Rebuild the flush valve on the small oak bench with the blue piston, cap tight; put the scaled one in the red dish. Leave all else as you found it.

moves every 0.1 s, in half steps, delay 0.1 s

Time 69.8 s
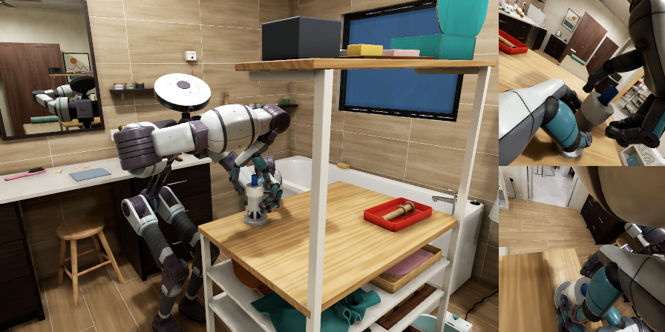C516 R503599518518598497403519516074t521510653i530605654m505605654e421551475 L506615520443541428421500562045t522476653i530411655m506409654e520674659

R507500505t500507500i500494500m501494500e503478507
R504500505t500510500i500490500m500491500
Rt500511500i500489500m500489500 Lm500508498
Rt500511500i500489500m500489500
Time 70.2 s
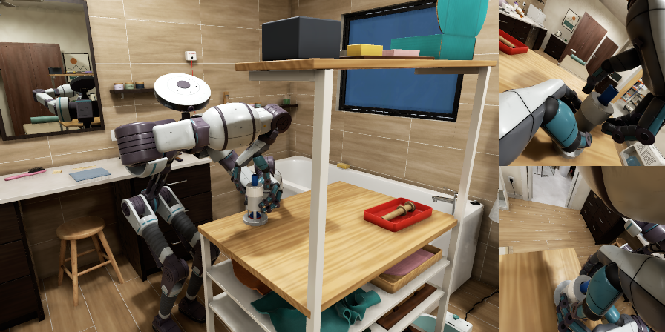C516 R503599518518598497403519516057t522519653i530596654m506596654e422549476 L506615520443541428421500562045t522476653i530411655m506409654e520674659

Rt500498500i500501500m500489500
Rt500507499i500495499m500499499
R503500499500504500500t501518497i500490498m500498498
R502500501501524498500t502528495i500484497m500496498
R501500503499550497500m500493498e486498495
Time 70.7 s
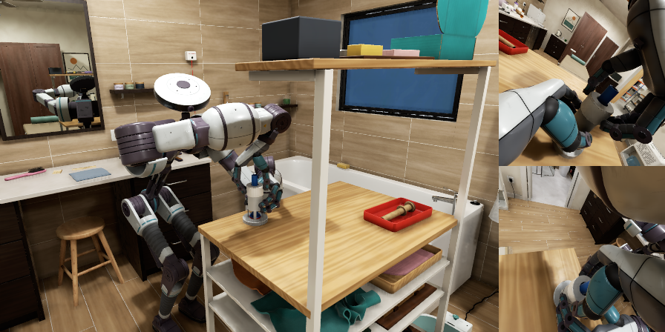C516 R504599518518598496404518519054t521520653i530594654m506595654e421549476 L506615520443541428421500562045t522476653i530411655m506409654e520674659

R499500504498582499500t502526495i499482497m500490498e471490492
R501500506501604498500
R503500507501614498500e445494484
R502502504501618498500m501491498e435488485
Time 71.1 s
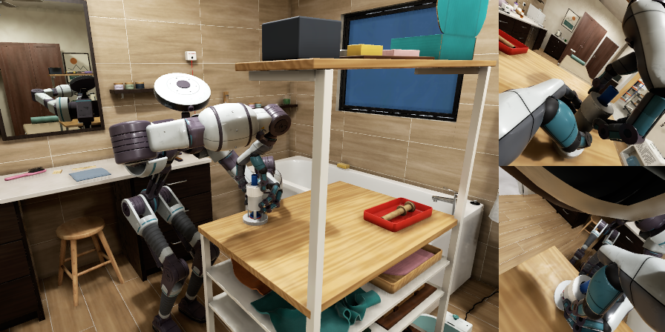C516 R503599519512598485434519573053t521521653i530594654m505594654e414547474 L506615520443541428422500562045t522476653i530410655m506409654e520673660

R504502505501618496500
R505500503501616496500e421484487
R506502502501612496500
R506502502501608496500e425474497
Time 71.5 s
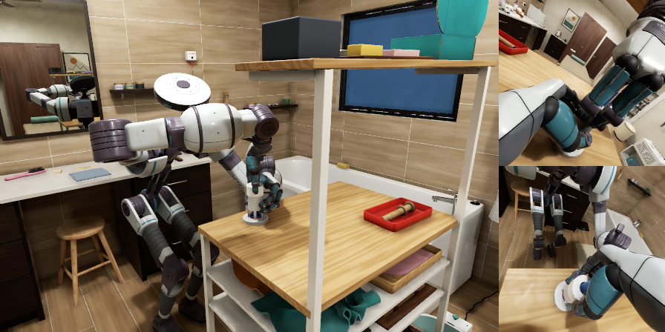C516 R504599520496598481513520597053t521521653i530594654m506594654e400543471 L506615520443541428422500562045t522475653i530410655m506409655e520673659

R506502499501602496500
R506502499499598497500e442464506
R506502499499594497500e454452514
R504502498498590496500
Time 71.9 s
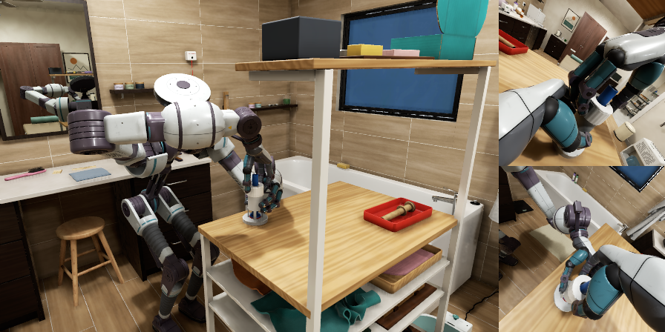C516 R504599520484598488576520562053t521520653i530593654m506593654e388535473 L506614520443541428422500562045t522475653i530410655m506409655e520673659

R504502498498586496500e471446521
R503502495497584498500e484452520
R502502497498582499500e498488506
R502502497498582499500e510524490
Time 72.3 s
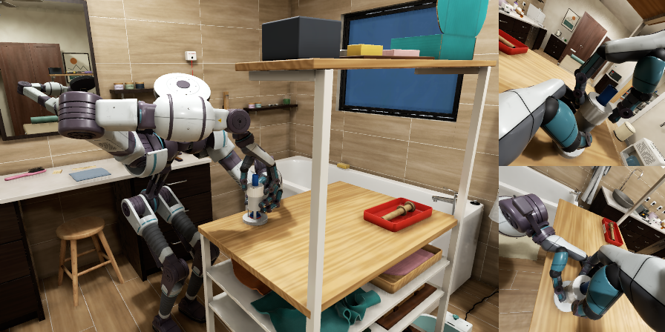C516 R505599520480598500598520504053t521520653i530593654m506593654e384528476 L506615520443540428422500562045t522475653i530410655m506409655e520673659

R502502494498584499500e525548481
R502502494497590501500e540560477
R502502494497594501500t504527495e559560482
R501502496497600501500e566528497
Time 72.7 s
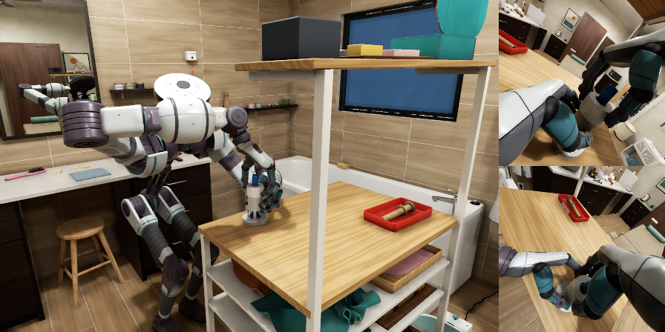C516 R505599519485598512581520444053t521520653i530593654m506593654e391539472 L506615520443541428422500562045t522475653i530410655m506409655e520673659

R499502494497604501500
R498502496498608503500e573468524
R498502496498608503500
R497500498498592503500e562472526
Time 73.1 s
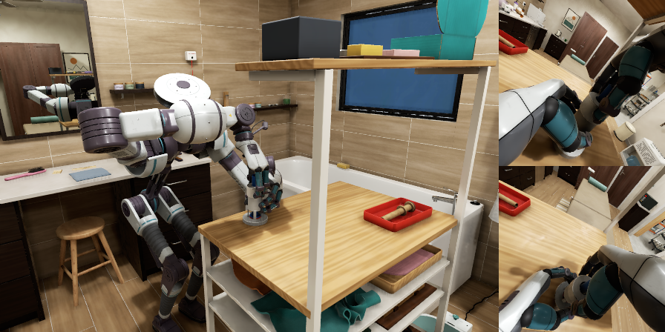C516 R505599518498598520518520404053t521520653i530593654m506593654e405536475 L506615520443541428422500562045t523475653i530410655m506409655e520673659

R498502499498568503500
R498500499498538503500
R500500500501514503500
hold
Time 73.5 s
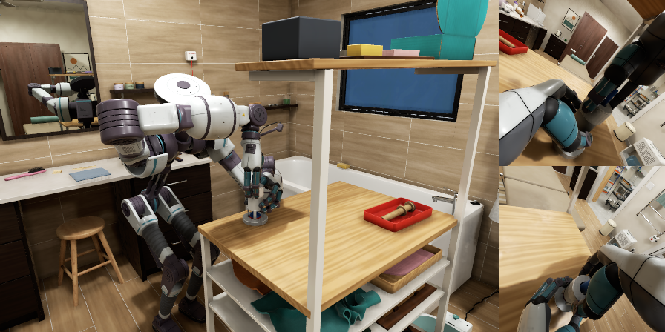C516 R505599518505598518477519405053t521521653i530593655m506593654e410534477 L506615520443541428422500562045t523475653i530410655m506409655e520674659

hold
Rt502515498i500490499m500495499
Rt500501500i500499500m500499500
Rt500499500i500501500m500501500
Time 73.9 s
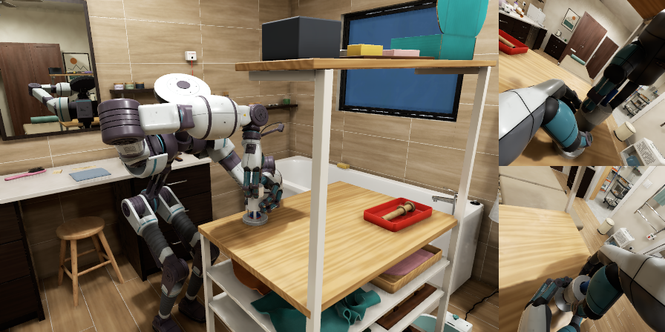C516 R505599518505598519476519405055t521519653i530594655m505594654e411534478 L506615520443541428422500562045t523475653i530410655m506409655e520674659

R501500498500500500500
Rt501500500i500501500m500501500
R500502500500496500500i500501500m500501500
R502500501500476500500t501496500i500505500m500505500
R503500499500452500500t500493500i500508500m501509500e475508490
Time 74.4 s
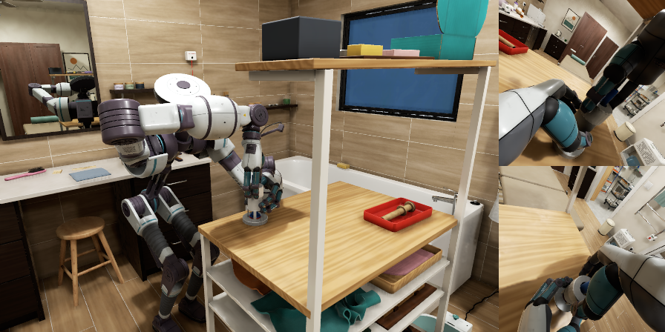C516 R505599518503598519483519403059t521517653i530597655m505597654e410534477 L506615520443541428421500562045t523475653i530410655m506409655e520674659

R504500501500422500500t500491500i500508500m501511500
R503502502502400501500t500495500m500506500e441526476
R502502504502392501500t500499500
R502500504501392498500i500501500e432540475
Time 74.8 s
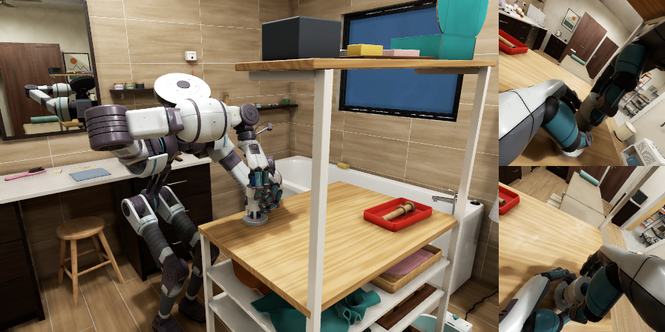C516 R505599519489598516547520414075t521510653i530604655m506606654e400539473 L506615520443541428421500562045t522475653i530410655m506409655e520673659

R502500504502396497500
R501500506504400498500e448544481
R499502504503402499500
R498502506503404499500e469540486
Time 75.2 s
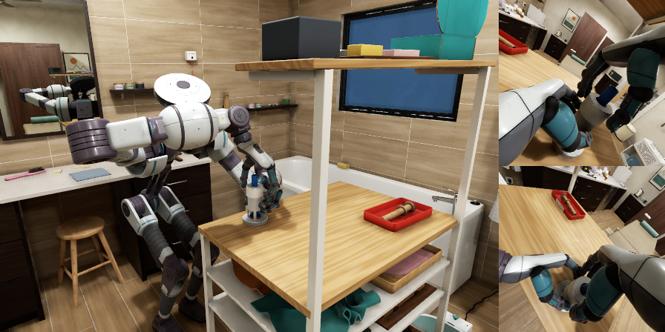C516 R505599519481598505593520469074t521511653i530604655m505606654e390548469 L506615520444541428421500562045t522475653i530410655m506409655e520674659

R498502506503406499500i500501500
R498502506503406499500i500502500
R498502503503406499500i500501500e512538494 Lt501475494i499517496
R496502502504406501500
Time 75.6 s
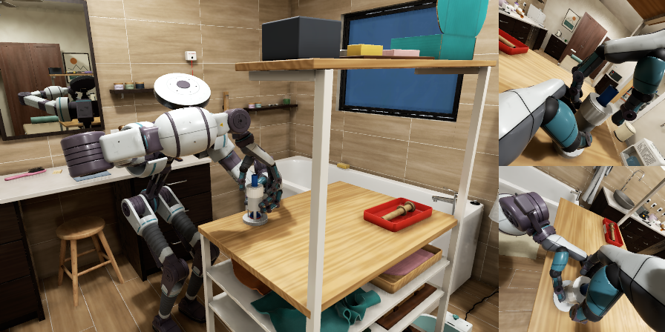C516 R505599520483598492591519536074t521511653i530605655m505604654e389555467 L506615520444540428421500562045t522475653i530410655m506409655e520674659

R495502504503406502500m501502501e537528499
R495504504502402504500m502503501
R496502502501396503500e563524504
R494502501501392503500
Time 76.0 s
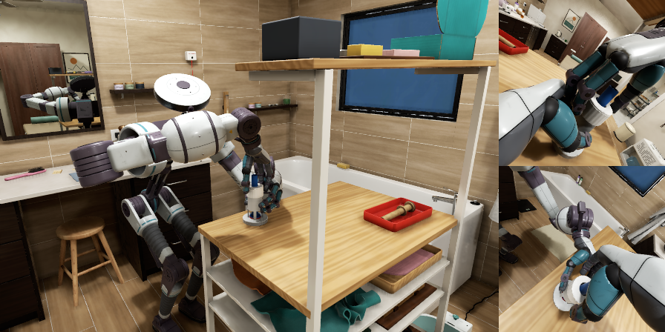C516 R504599520493598483544519588075t521511653i530605655m506606655e397562467 L506615520444540428421500562045t522475653i530410655m506409655e520674659

R494500501499390504500m500500499e577518512
R494502498499388504500e579512516
R497500498499386504500m500501500e577504519
R498500496498386503500
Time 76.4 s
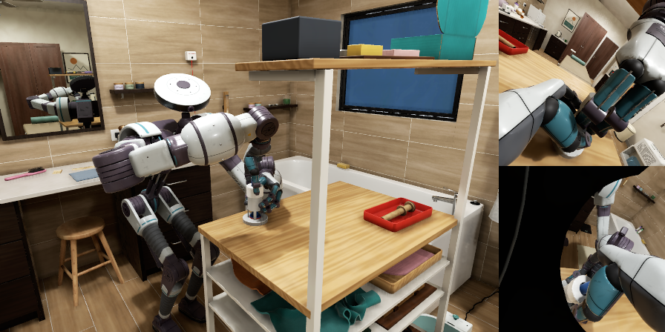C516 R503599519508598483465519592074t521511653i530605655m506605654e412565469 L506615520444541428421500562045t521475653i530410655m506409655e520674659

R498500496498386503500e570504522
R499502494497396505500e552488519
R499500494497418505500e529456518 Le500502500
R499498497496444502500e511442512
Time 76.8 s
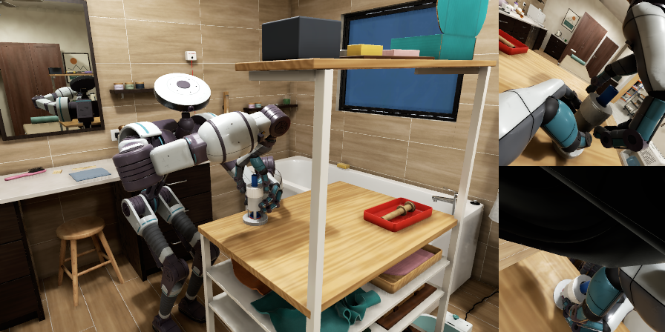C516 R504600519518598493412519544074t521511653i530605655m506605655e422562473 L506615520443541428421500562045t522475653i530410655m506409655e520674659

R498498499497472501500
R500498500499492502500
R500502500
hold
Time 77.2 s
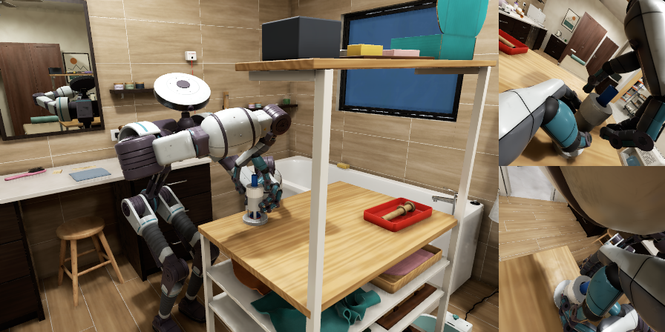C516 R503599519518598494407519533074t521511653i530605655m506605655e422558474 L506615520443541428421500562045t521475653i530410655m506409655e520673659

Rt500503500i500497500m500497500e499492504
Rt500507500i500494500m500494500e494484501
Rt500510500i500491500m500491500
Rt500511500i500490500m500489500
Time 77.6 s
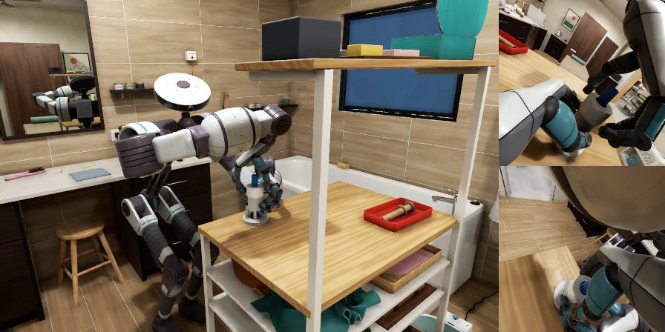C516 R503599519518598494407519533063t521517653i530600655m506600655e422556474 L506615520443541428421500562045t521475653i530410655m506409655e520673659

Rt500510500i500489500m500489500
Rt500497500i500489500m500489500
Rt501506499i500496499m500498499
Rt502517498i500491498m500497498
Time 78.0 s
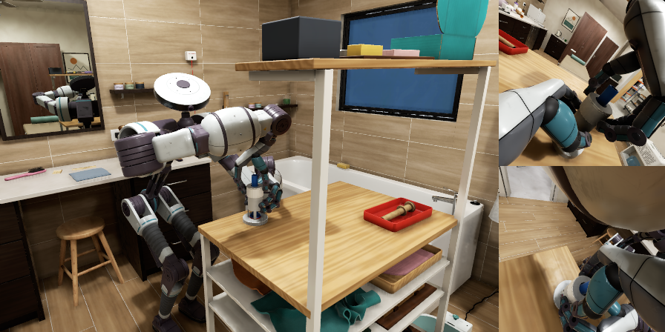C516 R503599519518598494407519533056t521516653i530592655m506592655e422556474 L506615520443541428421500562045t522475653i530410655m506409655e520673659

R503502499498510499500t502530495i500488497m500496497e497494501
R502500501498532499500t502527495i499486497m500493497
R501500503500558500500t502527495i499482497m500490498e476492493
R501500503501588498500
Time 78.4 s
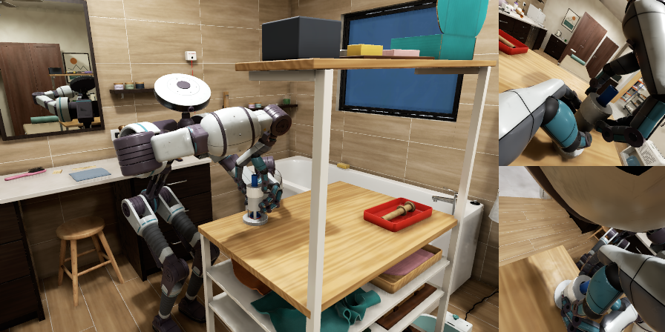C516 R503599519515598489417519553053t521521653i530594655m506594654e420555474 L506615520443541428421500562045t521475653i530410655m506409655e520674659

R501500506501608498500e445492484
R501502506501616498500
R504502505499618497500e425492482
R505502503501618496500e420482486
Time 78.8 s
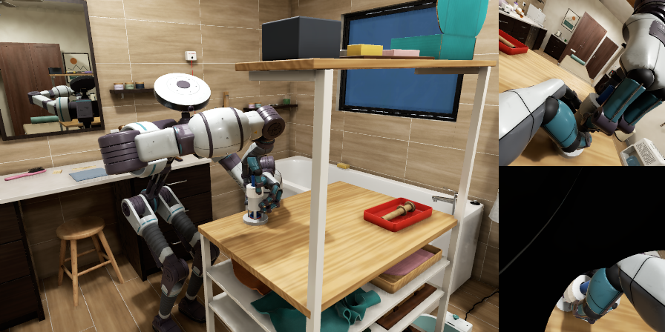C516 R503599520502598480483520597053t521520653i530593655m505593655e408553470 L506615520443541428422500562045t521475653i530410655m506409655e520674659

R506502502501616496500
R506502499501610496500e425482492
R506502499501604496500e435472499
R506502499499596497500
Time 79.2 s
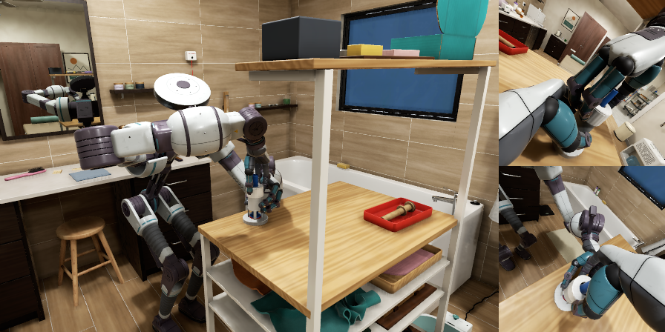C516 R504599520487598485559520578053t521520653i530593655m505593655e394548469 L506615520443541428422500562045t521475653i530410655m506409655e520673659

R506502499499592497500e452464506
R504502498498590496500
R502502497498588496500e471456514
R502502497498586499500
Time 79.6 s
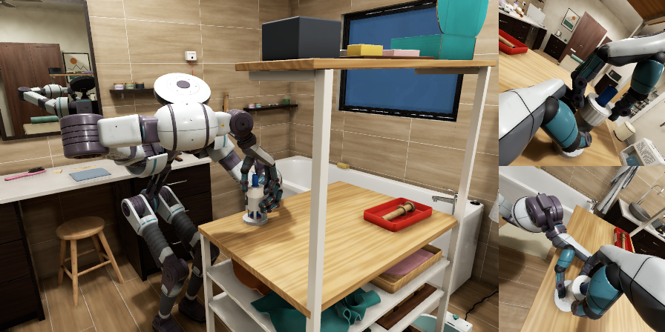C516 R505600520481598496595519524053t521520653i530593655m505593655e386540471 L506615520443541428422500562045t521475653i530410655m506409655e520674659

R503502495498586499500e500480507
R503502495498586499500e519522494
R502502494497588501500e536552483
R502502494497594501500e547534491
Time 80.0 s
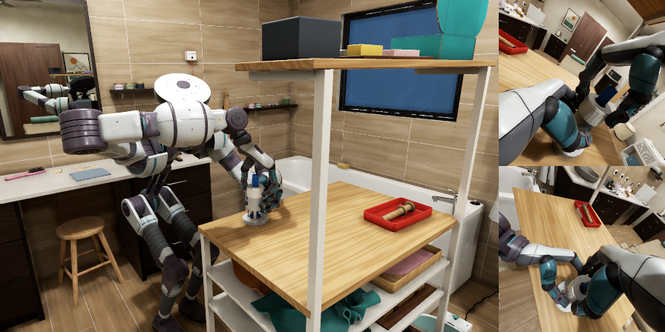C516 R505600519482598509590520462053t521520653i530593655m505593655e388542470 L506615520443541428422500562045t521475653i530410655m506409655e520673659

R502502494497600501500
R499502497497602501500e556468517
R498502496496604502500e565456525
R498502496498608503500
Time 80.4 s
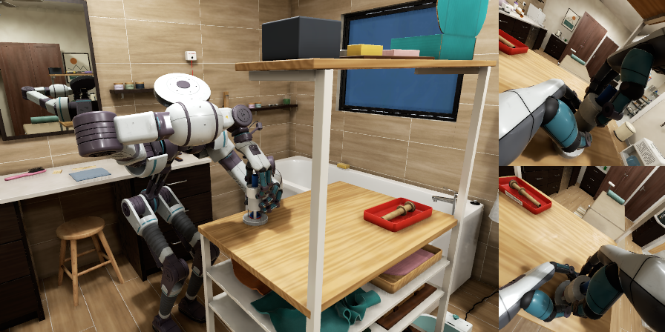C516 R505600519493598519540520411053t521520653i530593655m505593655e399539473 L506615520443541428422500562045t522475653i530410655m506409655e520674659

R498502496499610502500e571468527
R498502496498600503500
R497502498498580503500e550478522
R498502499498554503500
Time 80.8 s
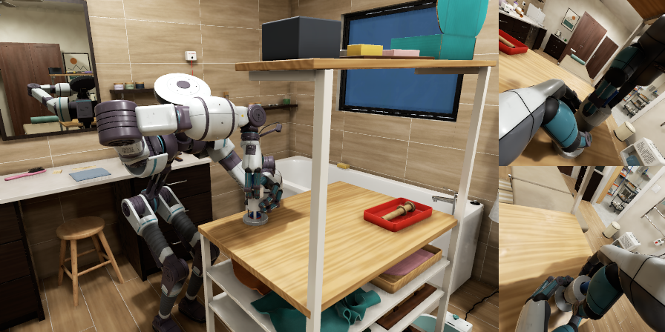C516 R505600518507598518472520406053t518520653i530593655m506594655e411533478 L506615520443541429422500562045t521475653i530410655m506409655e520674659

R498500499501528503500
hold
Rt508527495
hold
